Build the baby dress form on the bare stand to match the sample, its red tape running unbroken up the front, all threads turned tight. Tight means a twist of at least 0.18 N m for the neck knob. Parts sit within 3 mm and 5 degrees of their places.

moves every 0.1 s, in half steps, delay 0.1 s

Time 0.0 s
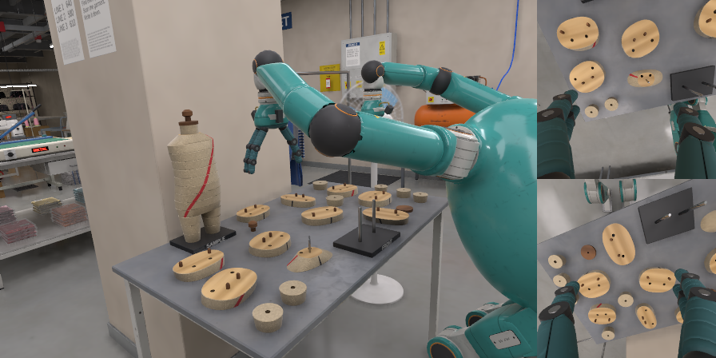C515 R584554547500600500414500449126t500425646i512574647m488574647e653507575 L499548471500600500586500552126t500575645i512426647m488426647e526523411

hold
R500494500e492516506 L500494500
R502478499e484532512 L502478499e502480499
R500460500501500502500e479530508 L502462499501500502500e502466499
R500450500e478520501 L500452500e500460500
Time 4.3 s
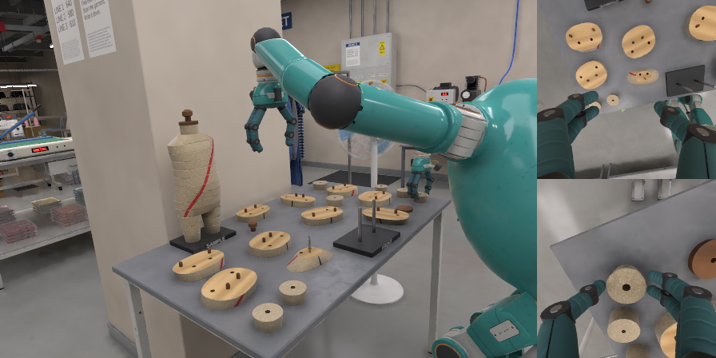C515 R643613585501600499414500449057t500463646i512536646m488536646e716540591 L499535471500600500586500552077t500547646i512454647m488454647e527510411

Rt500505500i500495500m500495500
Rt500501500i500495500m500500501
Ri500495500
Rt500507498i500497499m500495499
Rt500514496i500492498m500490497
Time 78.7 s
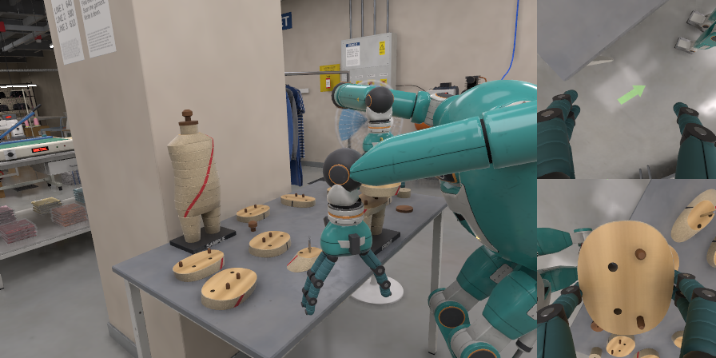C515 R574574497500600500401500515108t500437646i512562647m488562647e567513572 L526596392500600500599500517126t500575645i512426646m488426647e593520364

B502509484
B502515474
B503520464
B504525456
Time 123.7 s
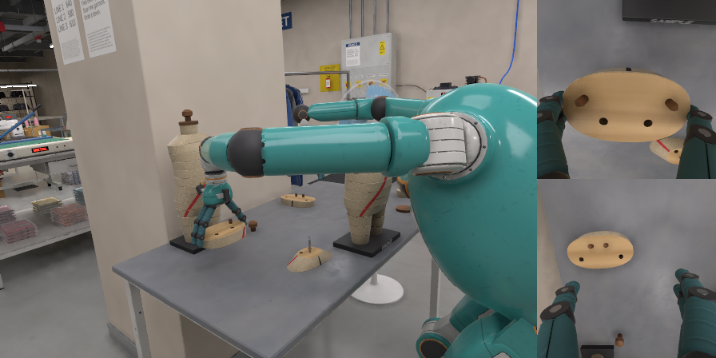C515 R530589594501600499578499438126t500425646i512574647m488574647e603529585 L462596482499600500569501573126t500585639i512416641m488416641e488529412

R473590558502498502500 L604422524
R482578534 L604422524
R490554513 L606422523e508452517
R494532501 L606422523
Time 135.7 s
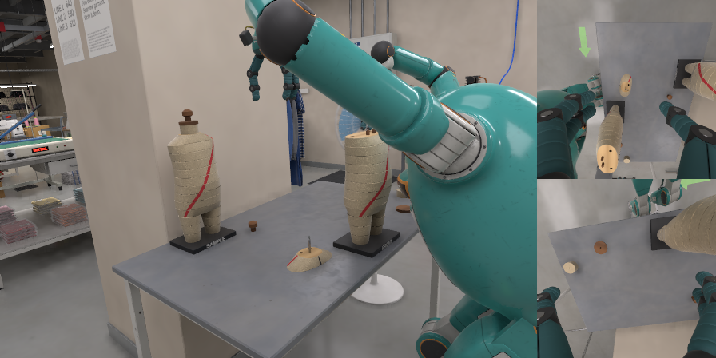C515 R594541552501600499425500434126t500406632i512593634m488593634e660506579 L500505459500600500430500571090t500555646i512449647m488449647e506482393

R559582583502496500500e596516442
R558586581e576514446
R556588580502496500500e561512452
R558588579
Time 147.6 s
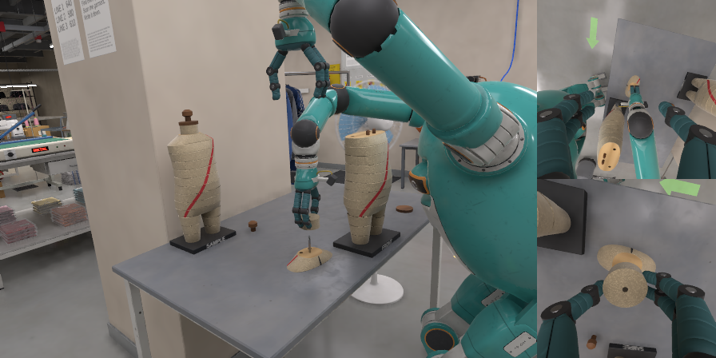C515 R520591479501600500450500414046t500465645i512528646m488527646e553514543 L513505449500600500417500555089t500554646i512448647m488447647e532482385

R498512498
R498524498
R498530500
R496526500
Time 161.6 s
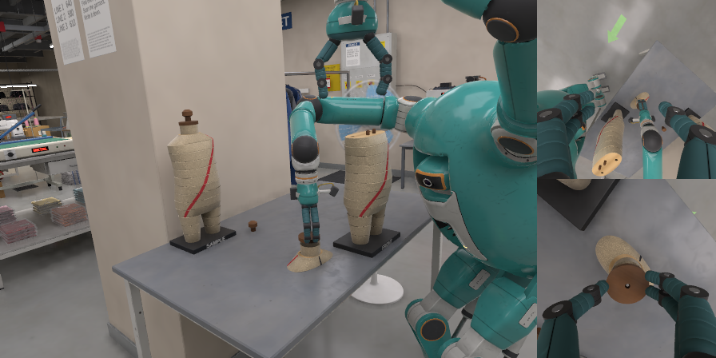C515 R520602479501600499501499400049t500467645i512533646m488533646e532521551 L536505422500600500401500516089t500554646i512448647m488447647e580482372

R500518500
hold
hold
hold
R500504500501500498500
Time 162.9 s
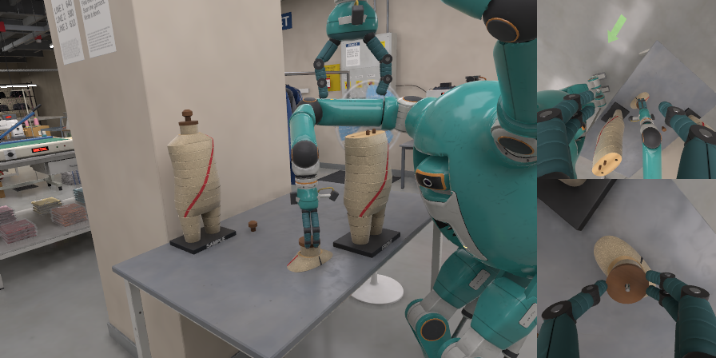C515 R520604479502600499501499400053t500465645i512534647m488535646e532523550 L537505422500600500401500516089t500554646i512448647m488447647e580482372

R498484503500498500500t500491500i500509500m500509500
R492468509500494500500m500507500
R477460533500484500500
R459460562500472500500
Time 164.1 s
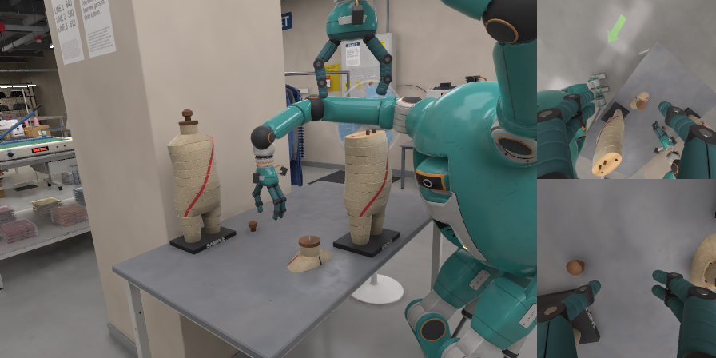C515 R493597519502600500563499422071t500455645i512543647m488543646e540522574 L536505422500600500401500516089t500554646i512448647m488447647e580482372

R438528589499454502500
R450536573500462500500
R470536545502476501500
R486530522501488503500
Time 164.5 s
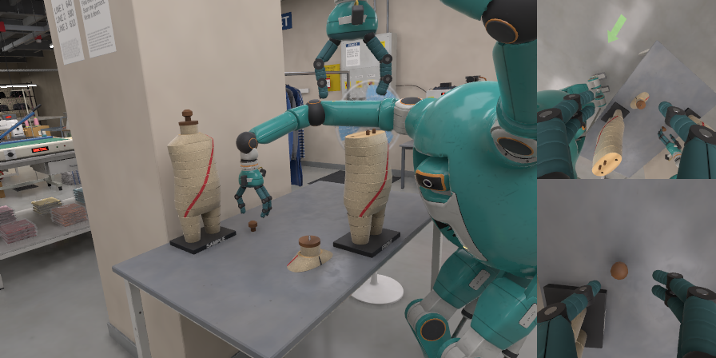C515 R480603538502600500585499447071t500455645i512543647m488543646e541526577 L537505422500600500401500516089t500554646i512448647m488447647e580482372

R494518506
hold
hold
hold
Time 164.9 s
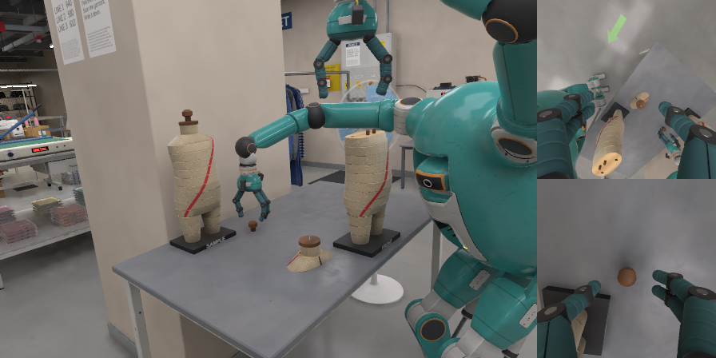C515 R478607541501600500587500451071t500455645i512543647m488543646e541529577 L537505422500600500401500516089t500554646i512448647m488447647e580482372

hold
R500502500t500505500i500495500m500495500
R500504500
R500508500t500505500i500495500m500495500
R500510500t500505500i500495500m500495500
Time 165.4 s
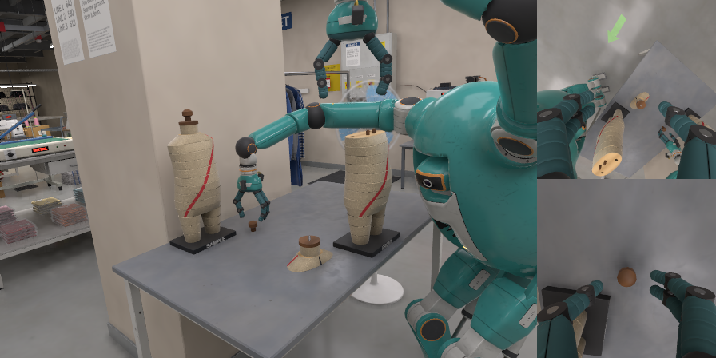C515 R478607541500600500587500451063t500459645i512540647m488540646e541529577 L536505422500600500401500516089t500554646i512448647m488447647e580482372

R500512500500502500500t500505500i500495500m500495500
R501512498t500505500i500495500m500495500
R503514499t500505500i500495500m500495500
R502514501t500505500i500495500m500495500
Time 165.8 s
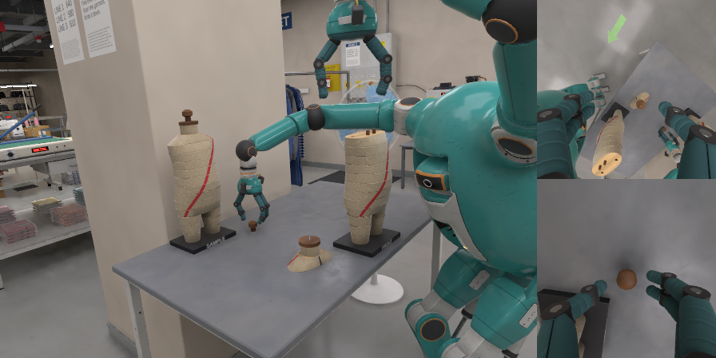C515 R478610541500600500587500450053t500465645i512535647m488534647e540530577 L536505422500600500401500516089t500554646i512448647m488447647e580482372

R500512500t500505500i500495500m500495500
R498510499t500505500i500495500m500495500
R500510500t500505500i500495500m500495500
R499510502t500505500i500495500m500495500
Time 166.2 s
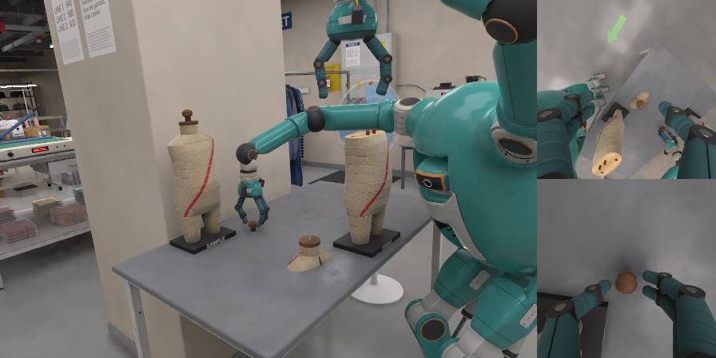C515 R478612541500600500587500450041t500470645i512529647m488529647e540532577 L536505422500600500401500516089t500554646i512448647m488447647e580482372

R500508500t500505500i500495500m500495500
R500506500t500505500i500495500m500495500
R500504500t500505500i500495500m500495500
R500504500t500505500i500495500m500495500
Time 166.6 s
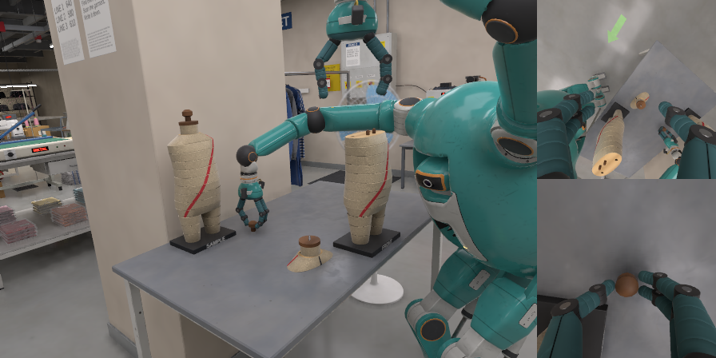C515 R478614541500600500587500450030t500476645i512523647m488523647e540533576 L536505422500600500401500516089t500554646i512448647m488447647e580482372

R500502500t500505500i500495500m500495500
Rt500501500i500499500m500499500
Rt500506497i500495498m500495498
Rt500512495i500491497m500491497
Rt500517494i500487496m500488496
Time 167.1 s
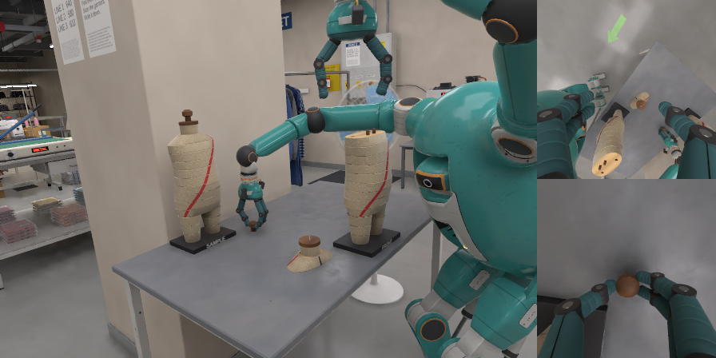C515 R478614541500600500587500450025t500479645i512521647m488521647e540533576 L537505422500600500401500516089t500554646i512448647m488447647e580482372

R500498500i500488496m500488496
R503484495500496500500
R508466486500490500500i500487496m500487496
R525450464500472500500e503464504
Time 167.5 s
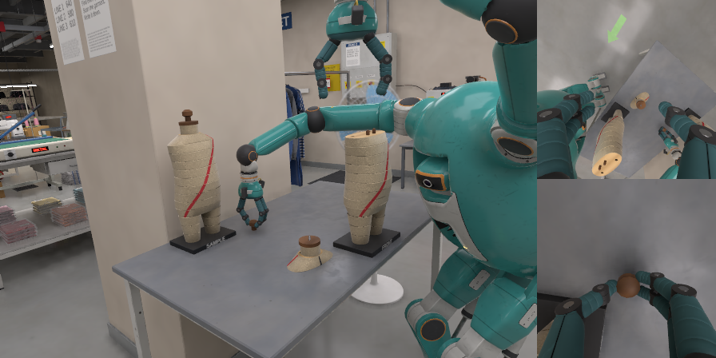C515 R479612540500600500588500452023t500480645i512520647m488520646e540532577 L536505422500600500401500516089t500554646i512448647m488447647e580482372

R543442439500454500500
R557446415500438500500
R564458403501428498500
R566464399501424498500
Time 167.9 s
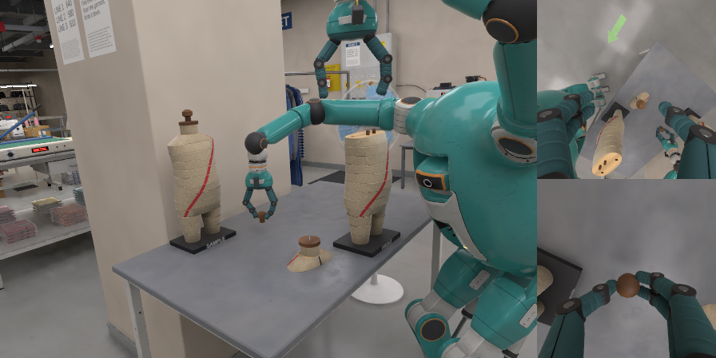C515 R488601526500600500599500487023t500480645i512520647m488520646e541525577 L537505422500600500401500516089t500554646i512448647m488447647e580482372

R568466398501424498500e486480467
R568468398500424500500e484476459
R568470398499422497500
R568472398499422497500
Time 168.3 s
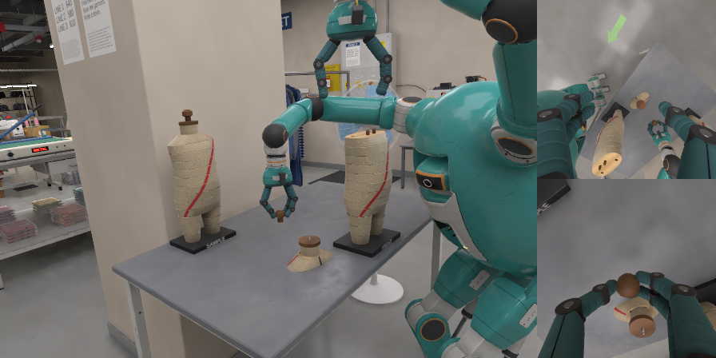C515 R503594504500600501590500543023t500480645i512520646m488520646e538521570 L536505422500600500401500516089t500554646i512448647m488447647e580482372

R567476398498424499500
R561490408500432500500
R552506424501442498500e485500437
R534518448500462500500e490506456
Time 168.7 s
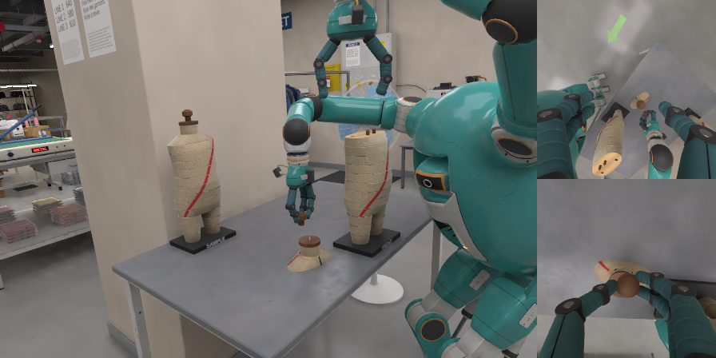C515 R517590484500600501555499583023t500480645i512520646m488520646e534520557 L537505422500600500401500516089t500554646i512448647m488447647e580482372

R516522475498482499500e495514481
R507518492498494499500e497514496
Re500502500
hold
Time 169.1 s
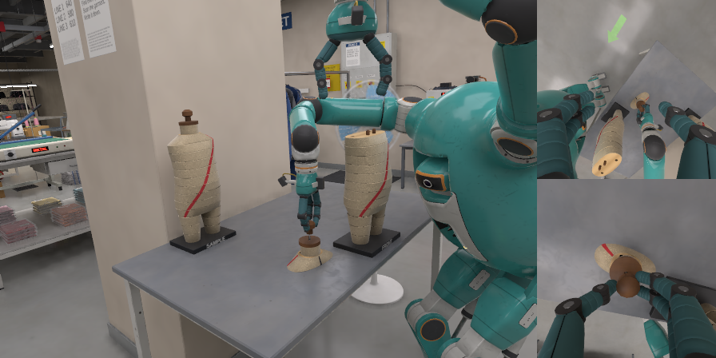C515 R520594479500600501544499590023t500480645i512520646m488520646e532522551 L536505422500600500401500516089t500554646i512448647m488447647e580482372

hold
hold
hold
R498504499
R497508496
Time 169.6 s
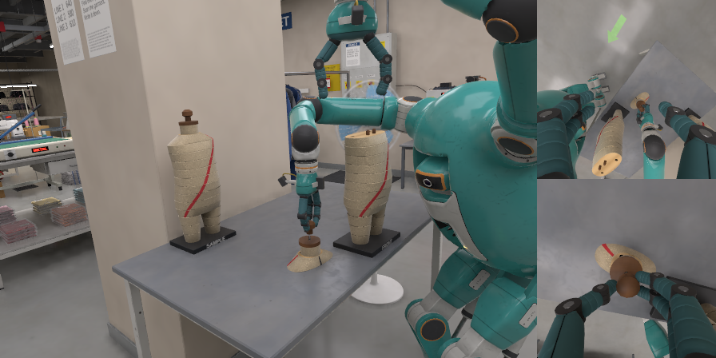C515 R520594479500600500544499590023t500480645i512520646m488520646e532522551 L536505422500600500401500516089t500554646i512448647m488447647e580482372

R499512497
R501514498
R500516500
R500514500
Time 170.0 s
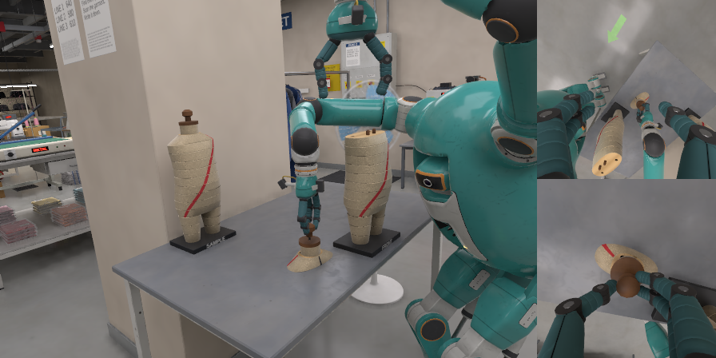C515 R520596478500600500544499590023t500480645i512520646m488520646e532523550 L536505422500600500401500516089t500554646i512448647m488447647e580482372

R500508500
hold
hold
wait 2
R499504502500546500500
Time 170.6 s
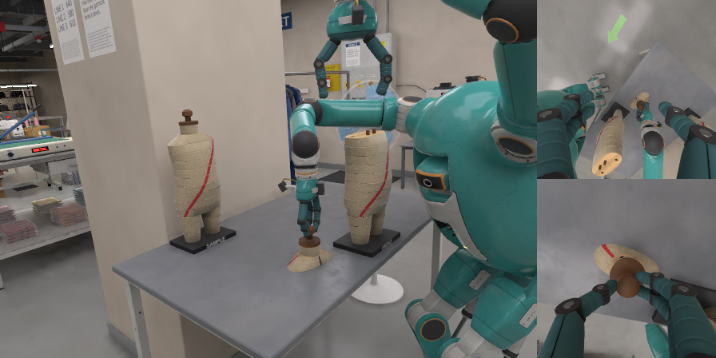C515 R520598478500600500544499590023t500480645i512520646m488520646e532524550 L537505422500600500401500516089t500554646i512448647m488447647e580482372

R499504502500592500500
R499504502500612500500e500496500
R499504502500614500500
R499504502500614500500e500496500
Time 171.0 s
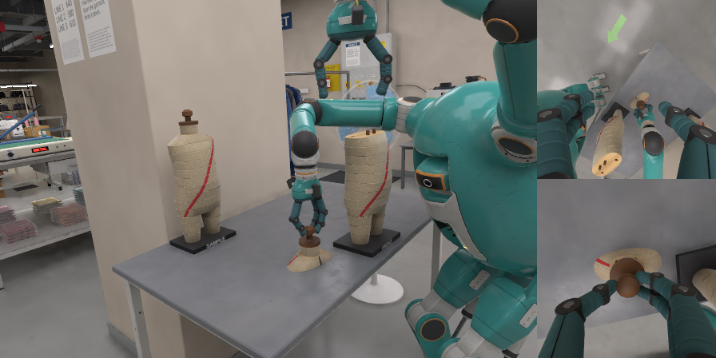C515 R520598478500600501588499547023t500480645i512520646m488520646e532524550 L537505422500600500401500516089t500554646i512448647m488447647e580482372

R499504502500616500500
R499504502500616500500e500494496
R499504502500614500500
R499504502500614500500e501494503
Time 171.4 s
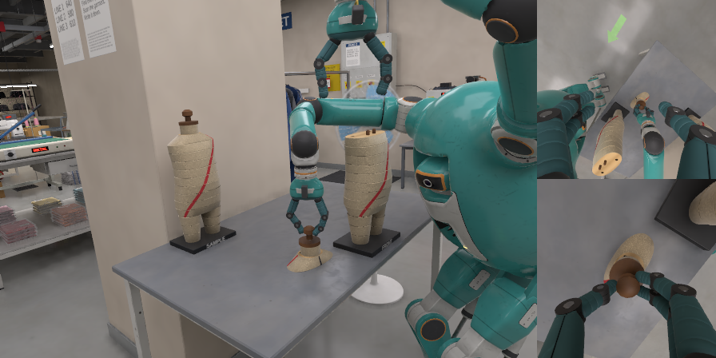C515 R520598479501600501597500476023t500480645i512520646m488520646e532523550 L537505422500600500401500516089t500554646i512448647m488447647e580482372

R501504503500614500500
R501504503500614500500e501492498
R502504501500614500500
R500504500500614500500
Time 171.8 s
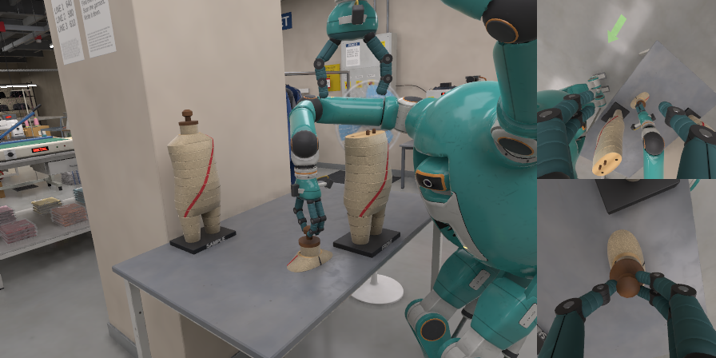C515 R520598479501600500538500408023t500480645i512520646m488520646e532521551 L537505422500600500401500516090t500554646i512448647m488447647e580482372

R502504501500614500500e500496500
R502504501500614500500
R502504501500614500500e501490498
R500504500500614500500
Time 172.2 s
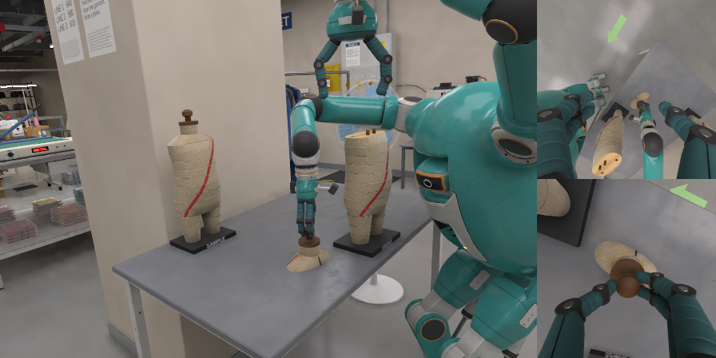C515 R520598479500600500457500410023t500480645i512520646m488520646e532520550 L537505422500600500401500516089t500554646i512448647m488447647e580482372

R500504500500614500500
R500504500500614500500e500494496
R500504500500612500500
R500504500500612500500e501492498
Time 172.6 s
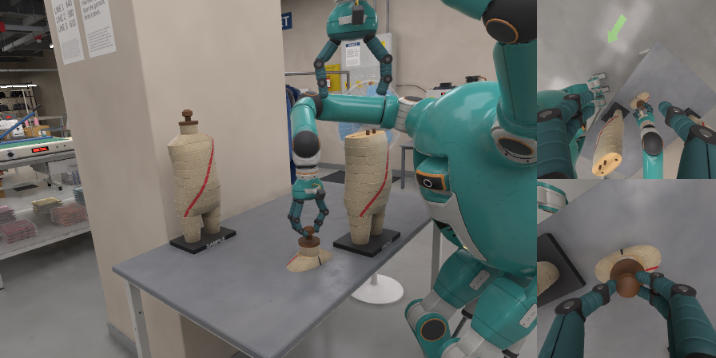C515 R520598479500600500404500471023t500480645i512520646m488520646e532518550 L537505422500600500401500516089t500554646i512448647m488447647e580482372

R500504500500614500500
R500506500500614500500e501488494
R500506500501606498500
R500504500501568498500
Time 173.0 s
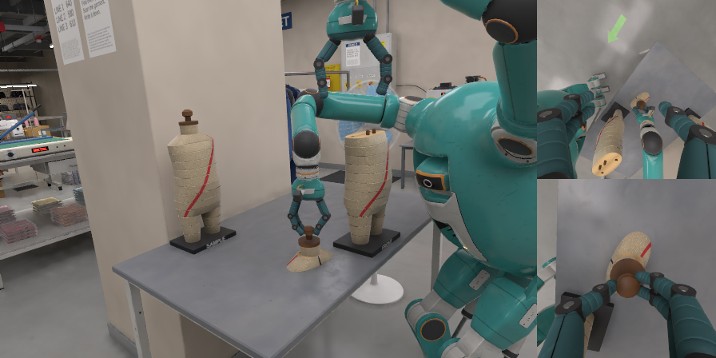C515 R520598478500600500413500550023t500480645i512520646m488520646e533516549 L537505422500600500401500516089t500554646i512448647m488447647e580482372

R501504503500526500500
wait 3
R499502502t500508497i500494498m500494498
R499500502t500499500i500499500m500499500
Rt500499500i500502500m500502500
Rt500498500i500503500m500503500
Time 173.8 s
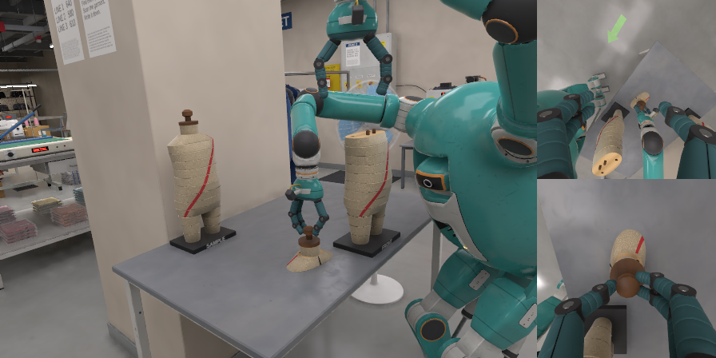C515 R520598478500600500426500567025t500478645i512520647m488521647e533516548 L537505422500600500401500516089t500554646i512448647m488447647e580482372

Rt500497500i500504500m500504500
R500500500500492500500m500504500
R498500499500452500500t500498500m500502500
R497500501501406498500t500498500i500502500m500501500e499508502
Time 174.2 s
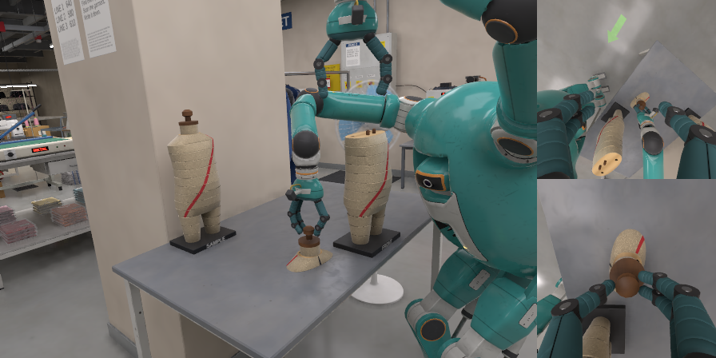C515 R520598479500600500421500562032t500475645i512524647m488525647e533516548 L536505422500600500401500516089t500554646i512448647m488447647e580482372

R499500502501384498500i500501500
R500500500500380500500e499508502
R501502503500380500500
R499500502500380500500e500504504
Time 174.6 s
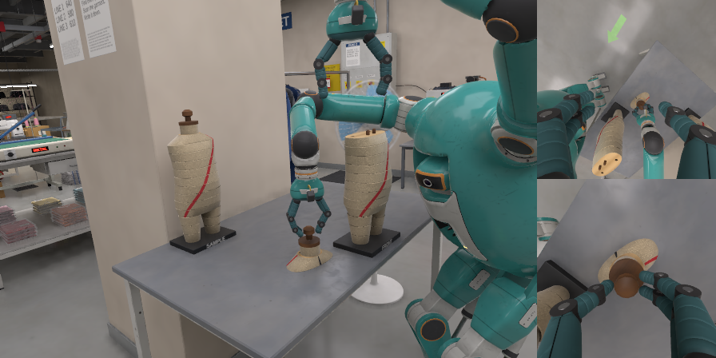C515 R520598479500600501401500483034t500474645i512525647m488525647e532518549 L536505422500600500401500516089t500554646i512448647m488447647e580482372

R500500500500378500500
R500500500500378500500
R499500502500380500500e500508504
R497500501500380500500
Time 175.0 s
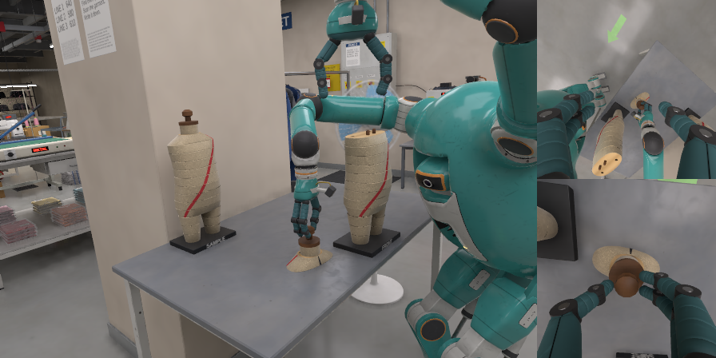C515 R520598479500600500442500419034t500474645i512525647m488525647e532520550 L537505422500600500401500516089t500554646i512448647m488447647e580482372

R498500499500378500500
R500502500501380498500e499508502
R500500500500380500500
R498498499500380500500e500502500
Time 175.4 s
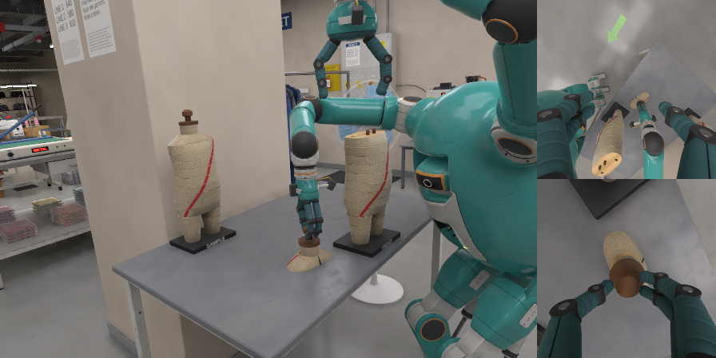C515 R520598479501600500537500407034t500474645i512525647m488525647e532522550 L536505422500600500401500516089t500554646i512448647m488447647e580482372

R498500499500378500500
R498500499500380500500
R498502499500380500500e499504497
R499500497500380500500
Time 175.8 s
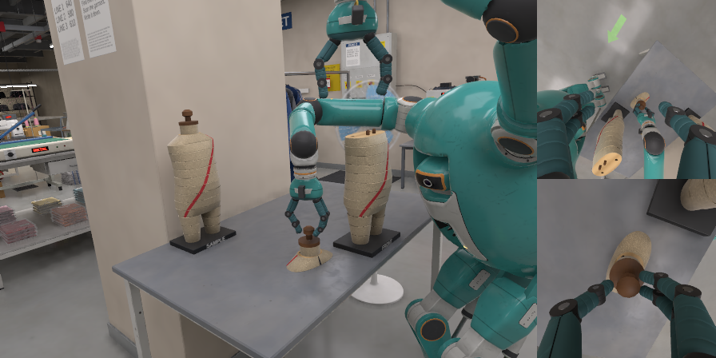C515 R519598479501600500595499470034t500474645i512525647m488525647e532523551 L536505422500600500401500516089t500554646i512448647m488447647e580482372

R501500498500380500500
R501500498500388500500e499504497
R500500500500428500500
R500500500500472500500
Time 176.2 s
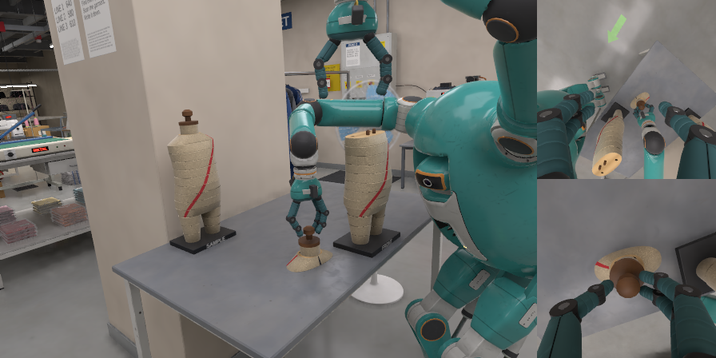C515 R519598478501600500587499550034t500474645i512525647m488525647e532524550 L536505422500600500401500516089t500554646i512448647m488447647e580482372

hold
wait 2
Rt500505500i500495500m500495500
hold
Rt500505500i500495500m500495500
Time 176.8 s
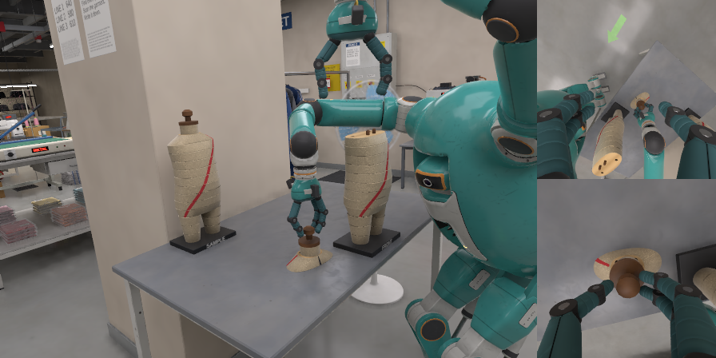C515 R519598479501600500584499554034t500474645i512525647m488525647e532524550 L536505422500600500401500516089t500554646i512448647m488447647e580482372

Rt500505500i500495500m500499500
Rt500501500i500499500m500499500
Rt500506498i500495498m500494498
Rt500512495i500491496m500489496
Ri500491497m500490497
R500500500500526500500i500491497
R499502502500570500500
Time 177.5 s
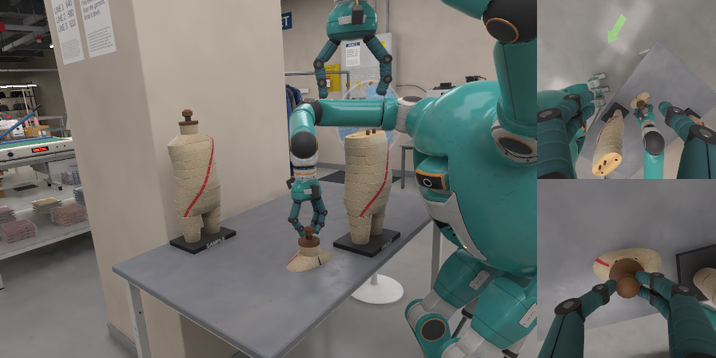C515 R519598479501600500584499554024t500479645i512520646m488521646e532524550 L536505422500600500401500516089t500554646i512448647m488447647e580482372

R499504502500602500500e500496500
R498504503500614500500
R501504503500616500500t500511496m500490497
R501506503500616500500t500513496i500489497m500488497e501494503
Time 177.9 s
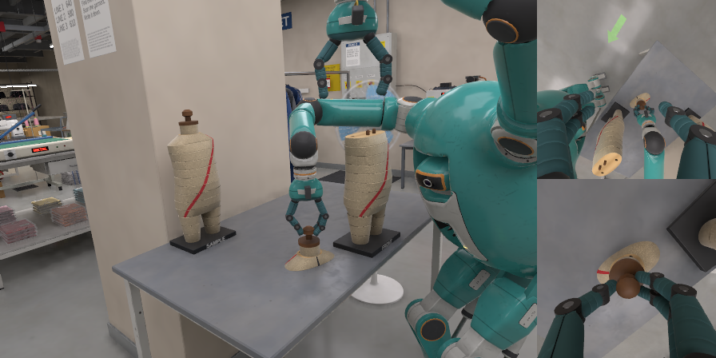C515 R519598479501600500600499503023t500480645i512520646m488521646e532523551 L537505422500600500401500516089t500554646i512448647m488447647e580482372

R501506503500616500500t500515494i500488496m500487496
R501504503500616500500
R501504503500616500500e501494498
R501504503500616500500
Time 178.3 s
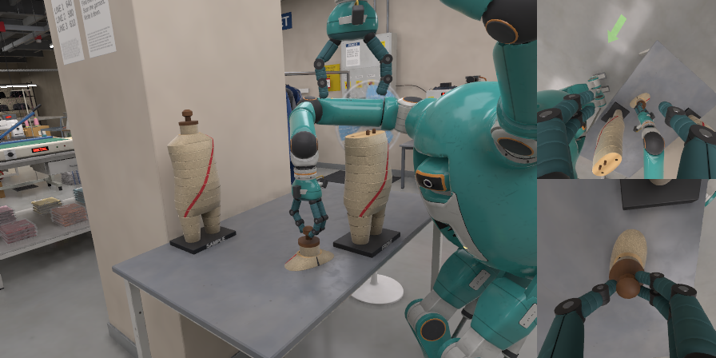C515 R519598479501600500568499427023t500480645i512520646m488520646e532523551 L537505422500600500401500516089t500554646i512448647m488447647e580482372

R503504502500614500500
R504504500500614500500e500496500
R504504500500616500500
R503504499500616500500e500492496
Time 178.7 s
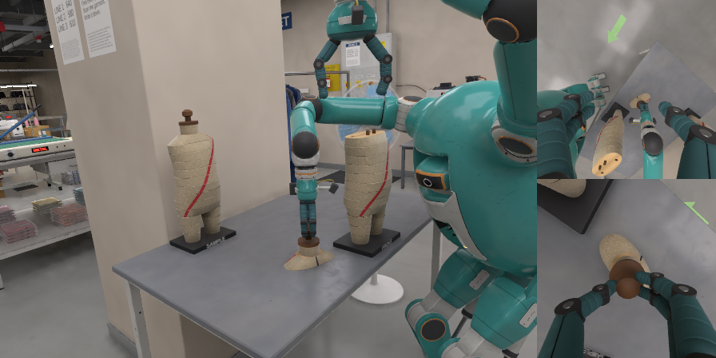C515 R520598479500600500479500402023t500480645i512520646m488520646e532521551 L536505422500600500401500516089t500554646i512448647m488447647e580482372

R503504499501616498500
R503504499499616497500e500492496
R503504499498616499500
R503504499500616500500
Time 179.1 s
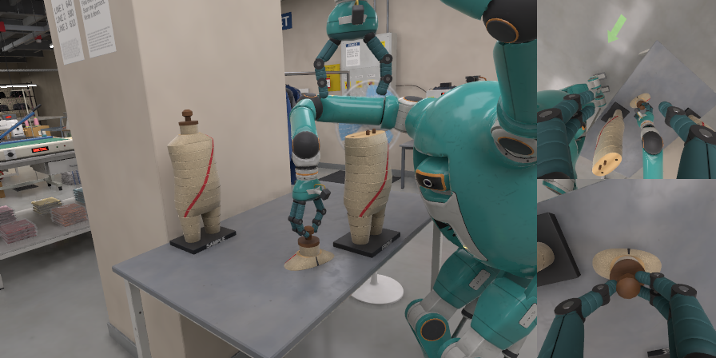C515 R520598479500600500413500451023t500480645i512520646m488520646e532519550 L537505422500600500401500516089t500554646i512448647m488447647e580482372

R501504498500616500500e500494496
R501504498500616500500
R501504498501616498500e500490491
R501504498501614498500
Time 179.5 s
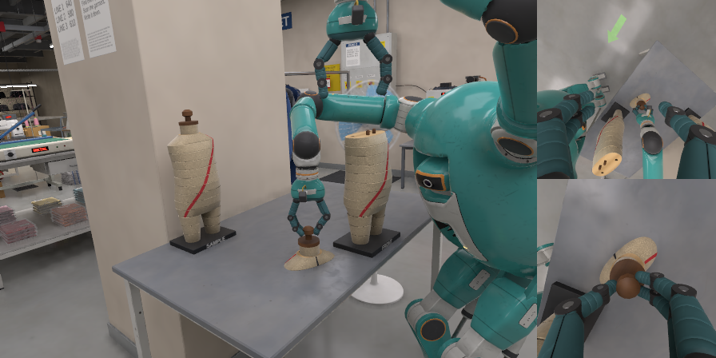C515 R520598479499600500403499524023t500480645i512520646m488520646e532518549 L537505422500600500401500516089t500554646i512448647m488447647e580482372

R501506498500614500500
R500506500500616500500e501494498
R500504500498590499500
R500504500500546500500
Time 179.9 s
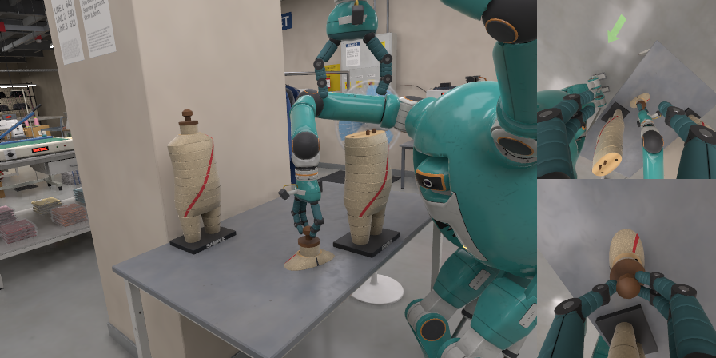C515 R520598478500600501463499593023t500480645i512520646m488520646e533516548 L537505422500600500401500516089t500554646i512448647m488447647e580482372

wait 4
R500502500t500508497i500494498m500493498
R499500502500500500500t500501500i500499500m500499500
Rt500499500i500501500m500502500
Rt500498500i500503500m500503500
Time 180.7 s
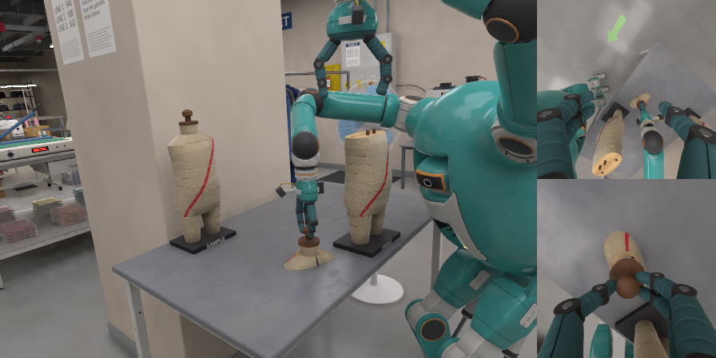C515 R520598479500600501484499599024t500479645i512520646m488521646e533516548 L537505422500600500401500516089t500554646i512448647m488447647e580482372

Rt500497500i500504500m500504500
R500500500500492500500
R499498502500452500500
R501498503498410499500t500499500e500504504
R501500503499390497500t500499500i500501500
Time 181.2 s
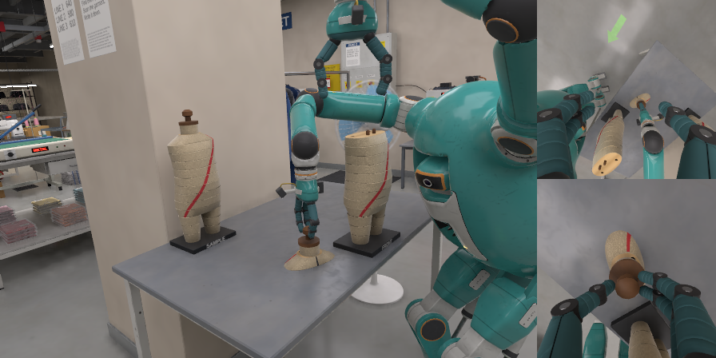C515 R519598479500600501469499595032t500476645i512524646m488525646e533516548 L536505422500600500401500516089t500554646i512448647m488447647e580482372

R502500501500386500500t500499500
R500500500500384500500t500499500e499508502
R500500500500384500500
R502500501500384500500
